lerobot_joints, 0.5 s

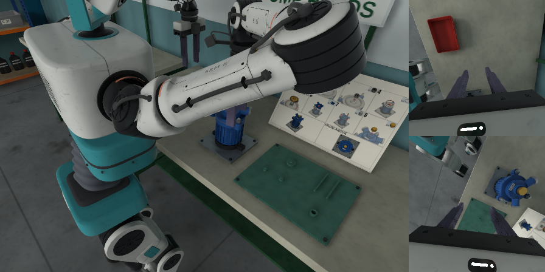R joints 144 52 -124 125 -58 82 128, 336 -218 240, 0 0 -100, 91 41 0, 80. L joints 119 40 -111 92 -69 88 -35, 488 215 219, 0 0 -100, 99 12 0, 52. Torso joints 372. Base. Camera -101 -614 625, 49 61 -63, 78 -62 1
{"right_j1.pos": 143.7, "right_j2.pos": 51.6, "right_j3.pos": -123.9, "right_j4.pos": 125.5, "right_j5.pos": -58.3, "right_j6.pos": 82.4, "right_j7.pos": 127.5, "right_grip.pos": 63, "left_j1.pos": 118.6, "left_j2.pos": 40.1, "left_j3.pos": -110.6, "left_j4.pos": 92.4, "left_j5.pos": -68.7, "left_j6.pos": 87.7, "left_j7.pos": -35.3, "left_grip.pos": 41, "t1.pos": 372.1, "forward.pos": 0.0, "left.pos": 0.0, "turn_left.pos": 0.0}

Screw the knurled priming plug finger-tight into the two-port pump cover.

{"done": true}
